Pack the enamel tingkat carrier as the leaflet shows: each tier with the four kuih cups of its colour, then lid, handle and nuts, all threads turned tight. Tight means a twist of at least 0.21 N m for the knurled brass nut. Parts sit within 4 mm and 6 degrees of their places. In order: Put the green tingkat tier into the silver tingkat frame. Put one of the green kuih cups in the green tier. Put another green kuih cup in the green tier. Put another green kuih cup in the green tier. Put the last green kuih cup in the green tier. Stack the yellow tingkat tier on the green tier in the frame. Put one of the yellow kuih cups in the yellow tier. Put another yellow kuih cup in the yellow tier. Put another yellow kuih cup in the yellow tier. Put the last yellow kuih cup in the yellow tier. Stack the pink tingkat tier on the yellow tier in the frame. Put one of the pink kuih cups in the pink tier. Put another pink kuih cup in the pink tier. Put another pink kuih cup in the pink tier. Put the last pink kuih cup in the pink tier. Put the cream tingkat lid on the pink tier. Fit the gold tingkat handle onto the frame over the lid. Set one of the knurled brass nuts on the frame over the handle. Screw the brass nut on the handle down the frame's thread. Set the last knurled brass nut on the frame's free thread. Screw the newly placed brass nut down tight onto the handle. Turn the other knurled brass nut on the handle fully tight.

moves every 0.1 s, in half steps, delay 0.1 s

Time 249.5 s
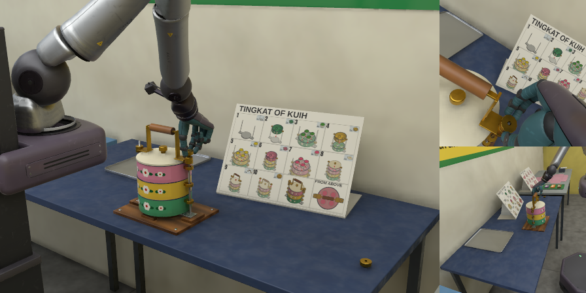C517 R478611602486598511564500577022t512526625i523563625m506563624r491540561l479539555e475490520

R491500496497644499500t506514497r499500497l500501498e507522622
R492500498497628499500i499497499r499501498l500501498e505528616
R493500500496606498500m499497499
R494498501496568498500t506513497i499496499r500501499l500501499
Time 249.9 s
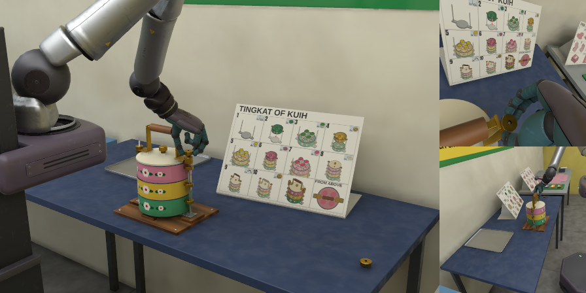C517 R478611602497598518600501507021t513528624i524564625m507563624r490540558l479540552e476493537

R496500500499536498500r500501499l500501499
R498498501500514500500
R498500501
Rt504512497r500501499
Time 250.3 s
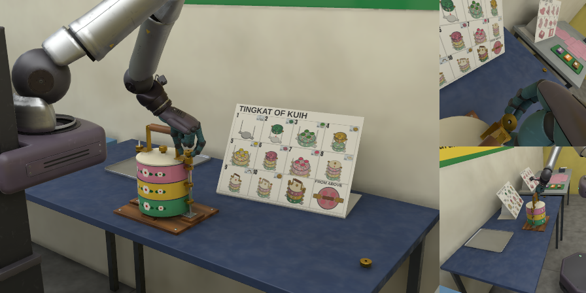C517 R478611601504599516597500478021t514528625i524565625m506563624r490541557l478542551e476495545

hold
Rt502506498i500497499m500498499
R498498501500496500500t500499500i500499500m500499500r500499501
R499498503500486500500t500498500i500502500m500502500
R500498500500470500500t500497500i500504500m500504500
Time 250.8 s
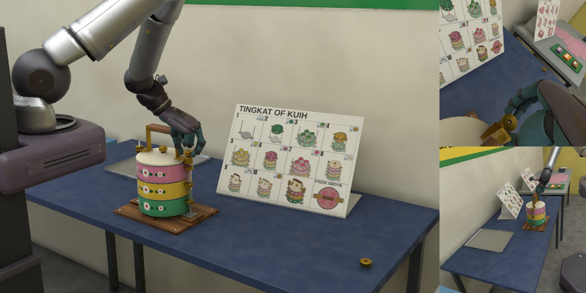C517 R478611602503599516598500478022t514527624i524565625m506564624r490542557l478542551e476495545

R502500499502440499500e501486448
R503500498503404501500
R503498498503376501500t501499500r500500502l500499501e499476386
R502498499500358500500r500500503
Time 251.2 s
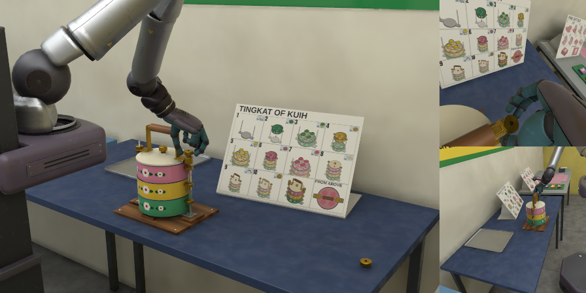C517 R478611602497599517599500514029t514524624i524569625m506568624r490541557l478541551e476493539

R502498499500352500500l500500501
R502498499502348499500l500500502
R501498497502348499500
R502498496502348499500t499501500
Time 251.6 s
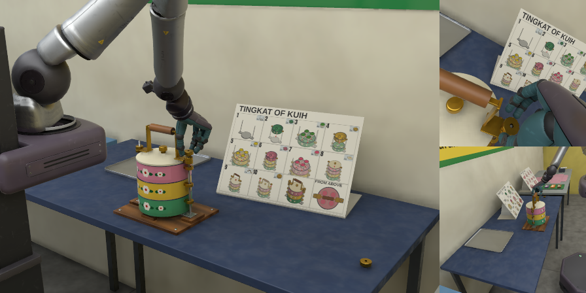C517 R478611603486598510558500582030t515523625i524569625m506568624r490541560l478541553e475489523

R501500495500360500500e528538492
R502500496500378500500
R501500497501410502500
R499498498501446502500
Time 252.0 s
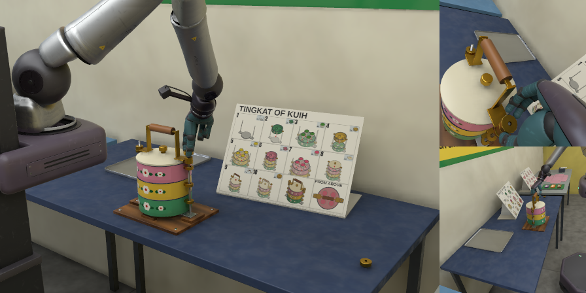C517 R478611603484599497485500599030t515524625i524569625m506568624r490541560l478541554e479495519

Rm500500501r500499502l501500501
Rm501501501r500500502l501498503
Rr500500502l501499504
Rr500500502l500499504
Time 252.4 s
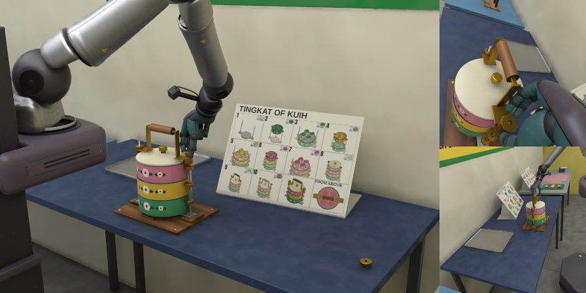C517 R478611602484598495469500595030t515524625i524569625m506568625r490541562l479539556e481497520

Rt500506500i500495500m500495500r500499504l500500503
R499500498500504500500
R501500497500506500500t500506500i500495500m500495500
R499500498500510500500t500500499i500495500m500495500
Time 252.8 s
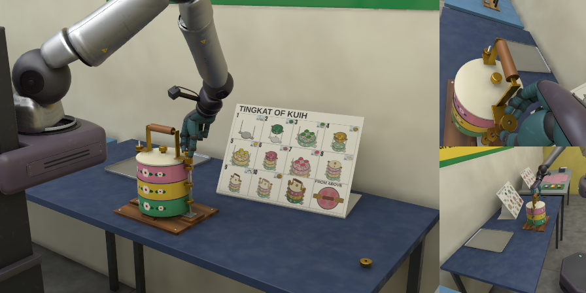C517 R478611602483598495470500595023t515527625i524565625m506564625r490540566l478539560e481498520

R499500498500514500500t501504499i500499500m500498500
R499500498500526500500t501509498i499497499m500497498r500501499l501500499
R500500496500544500500t501514496i499496498m499496497r500500497l501500497
R500498496500578500500t502514496i499495498m499495497
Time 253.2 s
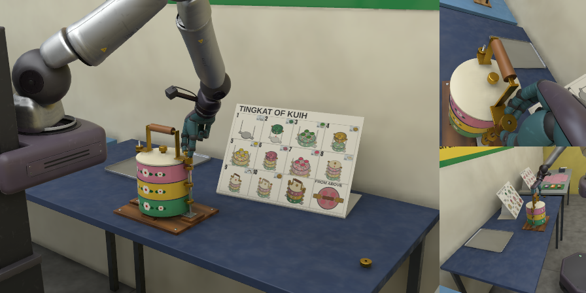C517 R478611602483598496480500598021t514527625i524564626m507563625r490540565l479539559e480497520

R498498497500610500500t502513497r500500497l501500497
R498498497499632498500r500500497
R497498495499642498500m500496499r500500497l500500498e484476524
R495498496499646498500r500500497l500500498
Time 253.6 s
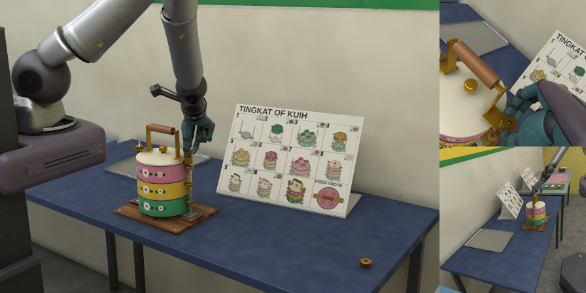C517 R478611602483598506538500592021t514527625i524563625m506562624r491540561l479539556e477492518

R494498494499646498500
R494500494499646498500r500501497l500501498e506512606
R492500495499642498500e506522621
R493498497497628499500e505528612
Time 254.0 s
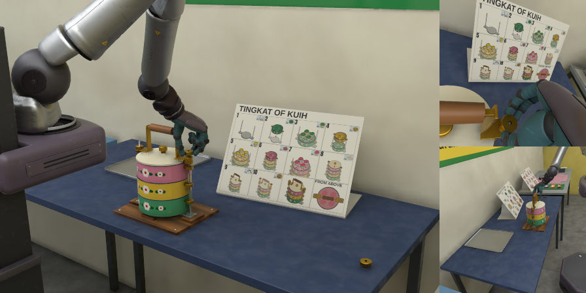C517 R478611602493598517594501535020t513527625i524563625m506563625r491540558l479540553e476491528

R493498497497606499500r499501499l500501499
R495498499497570499500
hold
Rt503513497r500502499l500501499
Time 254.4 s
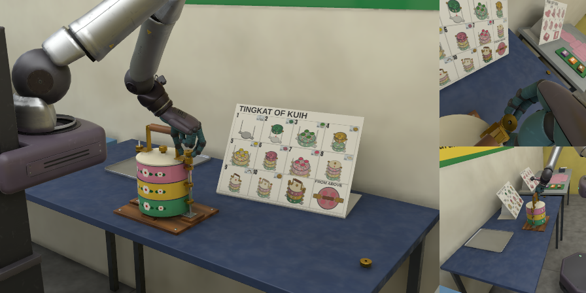C517 R478611602503598517598501480020t514528624i524564625m506563625r490541557l478541552e477495543

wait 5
R502498499
hold
hold
R502498499500498500500t502509498i499496499m500496499
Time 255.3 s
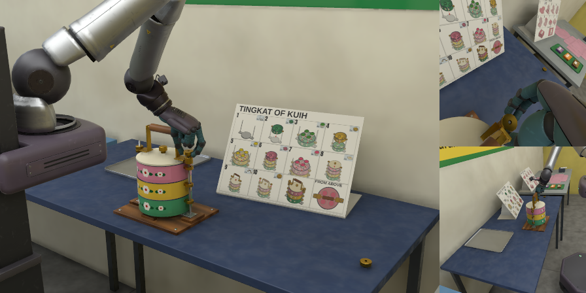C517 R478611602503599517597501477020t514528625i524564625m506563625r490543556l478542551e477495545

R502498499500492500500t501503500i500499500m500499500
R502498499500478500500t500499500i500501500m500501500
R502498499502458499500t500497500i500503500m500503500
R503500498502422499500t500497500i500504500m500504500e501480432
R503500498502390499500i500503500
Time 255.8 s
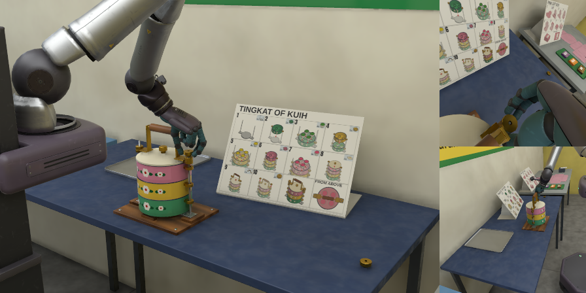C517 R478611602502599517599501487024t514525625i524565625m506565625r490543556l478542551e477494543

R503500498500366500500i500501500e497478380
R501498497500354500500t500500499
R500498500500350500500
R502498499502348499500t500501499
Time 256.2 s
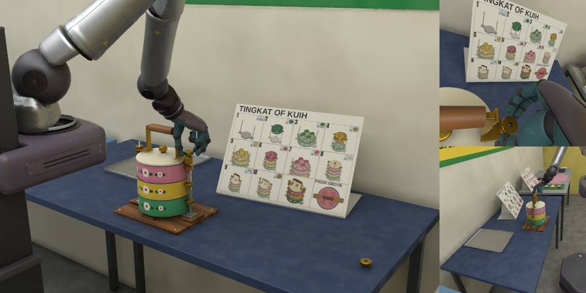C517 R478611603491599514586501551030t514523625i524568625m506568626r490543556l478542551e476491527

R501498497502348499500
R501498495502352499500
R501498495500368500500t499502500e530538503
R501500495501392502500
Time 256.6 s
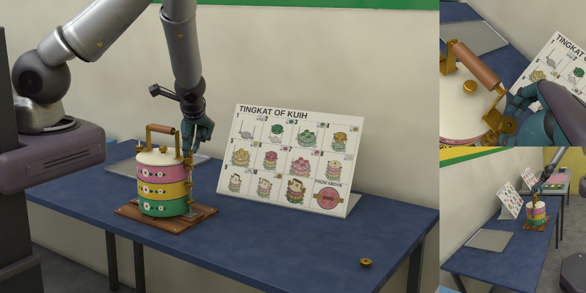C517 R478611603484599503519500598030t514522624i524568625m506568626r490543556l478542551e477492518

R501500497499430503500t500501500m500501500r500500501l500500501
Rr500498504l501498503
R499498498500486500500i500501500r500499503l501497504
Rt501500500r500498506l500498505
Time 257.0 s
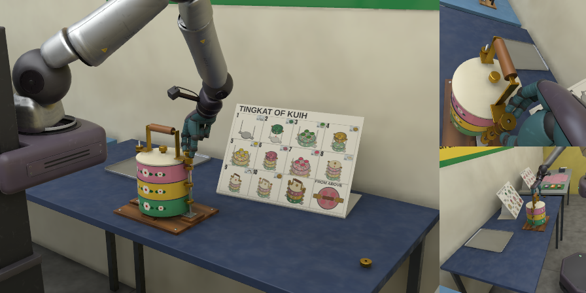C517 R479611602484599495471500596029t514524624i524568625m506568626r490542557l478541552e481497520

R497498499l500499504
Rr500499504l500500503
hold
Rt500501500m501500500r500500502l501500502
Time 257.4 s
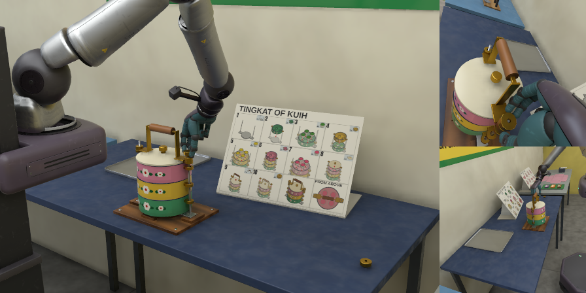C517 R479611602484599495469500595030t515524624i524569625m506569626r490540564l478539558e481498520

R496500500
hold
Rr500500501
R497498499
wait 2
R498498497500504500500t500504500i500496500m500494500
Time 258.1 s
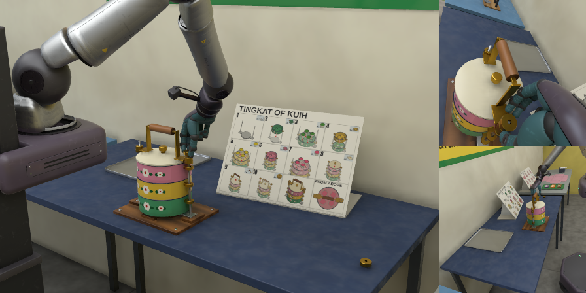C517 R478611602484599495469500595029t515525624i524569625m507569626r490540566l479539560e481498521

R498498497500506500500
R498498497500510500500t500504500i500496500m500494499
R498498497500514500500t500499500m500499499
R498498497500526500500t501504499m499497499r500500499
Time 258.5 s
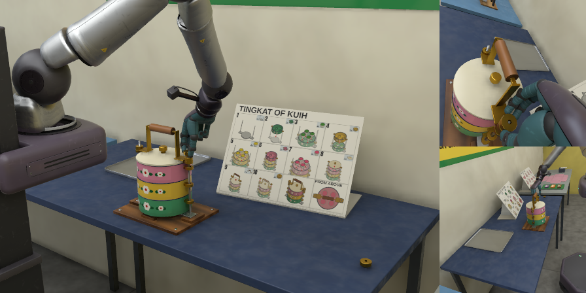C517 R478611602484599495473500596023t515527624i524565625m507564626r490540566l479539560e481497520

R498498497500544500500t501509498i499497499m499495498r500500497l500500498
R498498497500578500500t502512497i499496499m499493498
R498498497500608500500r500500497l501500497
R497498495500632500500i499495499r500500497
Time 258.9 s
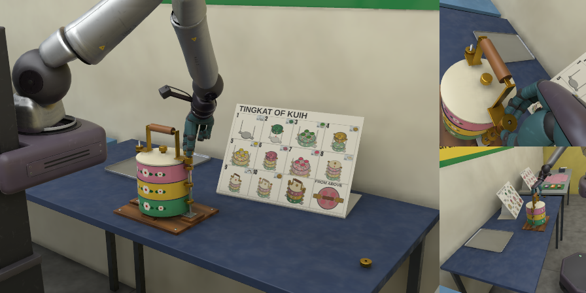C517 R478611602482598500501500600021t515528624i524564625m506563625r490540563l479539558e479495518

R497498495500642500500t502512497r500500497l501501497e487480517
R496498493500646500500r500500497
R493500492499646498500
R494500494499646498500i500497499r500501497l500500498e509514607
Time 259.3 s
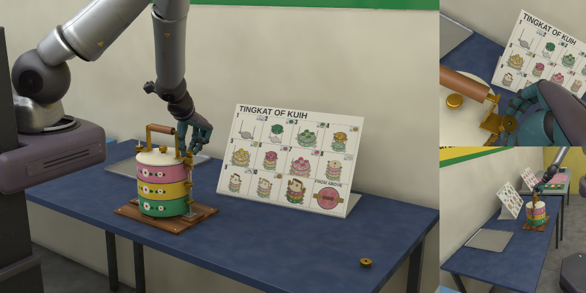C517 R478611602487598513572500570021t514527624i523563625m506563625r491540560l479540554e476491519

R492500495497644499500e508524621
R492498495497628499500e506528613
R491498496497606499500t502512497i499497499r499501498l500501498e504528598
R492498498497568499500e502522564
